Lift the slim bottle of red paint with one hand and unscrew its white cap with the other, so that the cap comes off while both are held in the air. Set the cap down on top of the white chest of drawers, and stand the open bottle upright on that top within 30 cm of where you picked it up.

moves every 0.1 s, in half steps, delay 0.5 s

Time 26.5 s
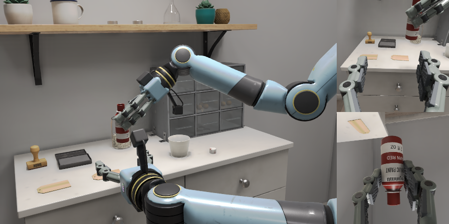C513 R465545445426563476531500405033e579534438 L469559406454500589589500546078e569549330

R575516596500532498500
R575516596502532500500
R577516595502532500500
R577518595500532500500
R577518595500532500500
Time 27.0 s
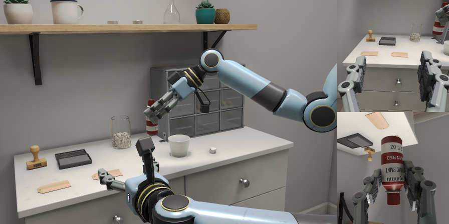C513 R484548469422563496505500400033e596544448 L471561401454500589589500546080e573551326

R577520595500530500500
R580522593500530500500
R580524591500532500500
R580526591502532498500
R579526589502532498500
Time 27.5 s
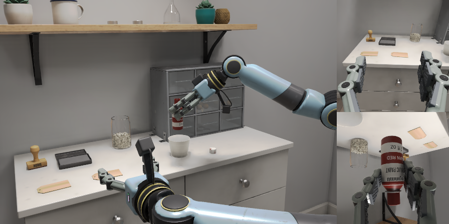C513 R503552493424563517477500403033e616547463 L471561402454500589589500546080e573551326

R579528589500532498500
R579530587500532500500
R581534587500532500500
R580536585500532500500
R580540585500532498500
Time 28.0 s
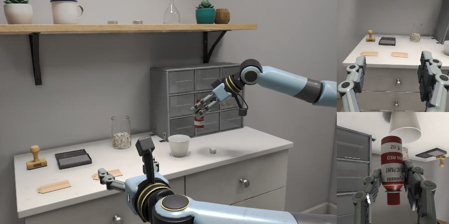C513 R523558517432563537452500412033e637541479 L471561402454500589589500546080e573551326

R578546583500532498500
R570552573500530500500
R555554557502526500500
R537550537502518500500
R519544516500512498500
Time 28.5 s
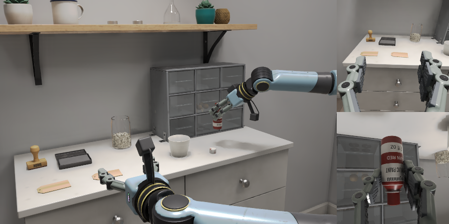C513 R543567539444563554430499429033e652530490 L471561402454500589589500546080e573551326

R507532504
R500522498500502500500
R498510498
R500504498
hold
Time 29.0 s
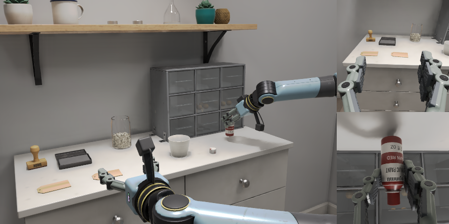C513 R557580554457563565416500445033e656528491 L471561402454500589589500546080e573551326

hold
R500502500
R500504500
R500500500
hold
hold
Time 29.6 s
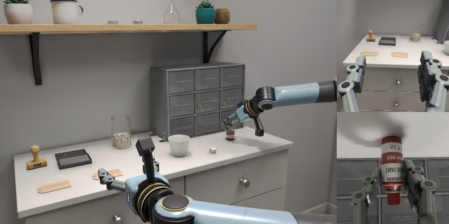C513 R558584554458563566416500446033e655531488 L471561402454500589589500546080e573551326

hold
hold
hold
R500500500500500500523
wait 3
R500498500500500500503
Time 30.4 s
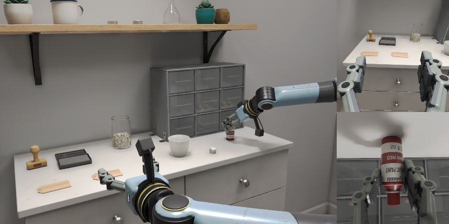C513 R558584554458563566416500446033e654531488 L471561402454500589589500546080e573551326

R506492493
R512484484500500500508
R519472471
R525462460500500500511
R531452452
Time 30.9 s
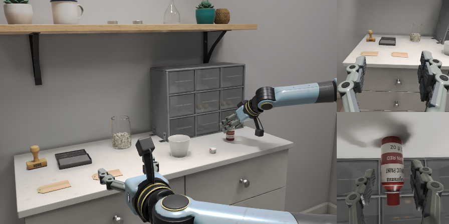C513 R558584554458563566416500446058e654531488 L471561402454500589589500546080e573551326

R536448447500500500508
R534452448
R528460457
R519470469
R513478478
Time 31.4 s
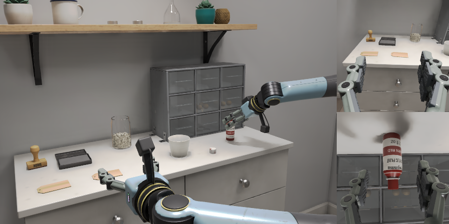C513 R562578548458563566415500447076e660527491 L471561402454500589589500546080e573551326

R509486486
R506494493498500498503
hold
hold
hold
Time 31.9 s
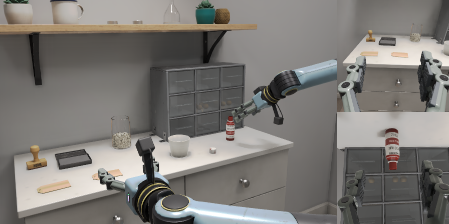C513 R569567537458562566416500446081e669510500 L471561402454500589589500546080e573551326

hold
hold
hold
hold
hold
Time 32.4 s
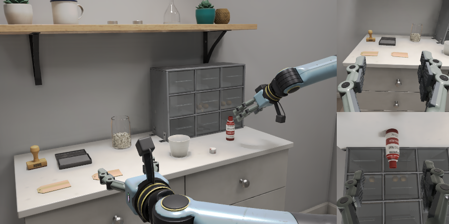C513 R569566536459563565416500446084e669506502 L471561402454500589589500546080e573551326

hold
hold
hold
hold
hold
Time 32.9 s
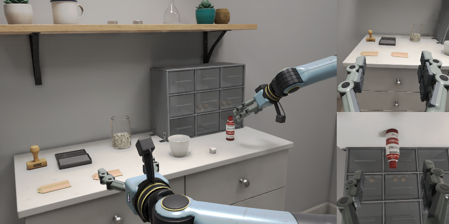C513 R569566536459563565416500446084e669506502 L471561402454500589589500546080e573551326

hold
hold
hold
hold
hold
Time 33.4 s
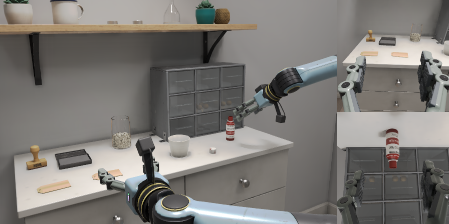C513 R569566536459563565416500446084e669506502 L471561402454500589589500546080e573551326

done
